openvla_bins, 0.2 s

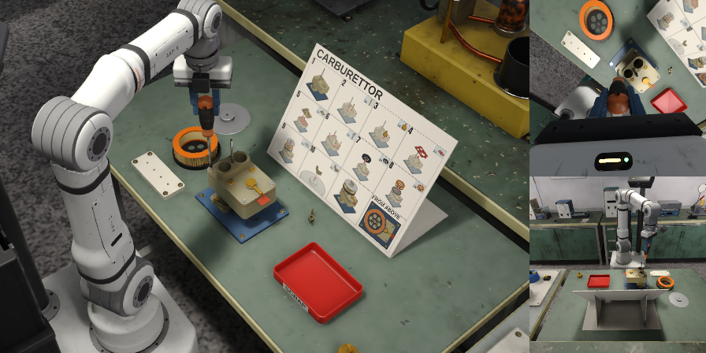R -121 -141 1513, 0 68 73, 100 4 -5, 31. Base. Camera 1292, 0 -68 -73

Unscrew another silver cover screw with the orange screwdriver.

127 128 128 128 68 65 0 128 128 128
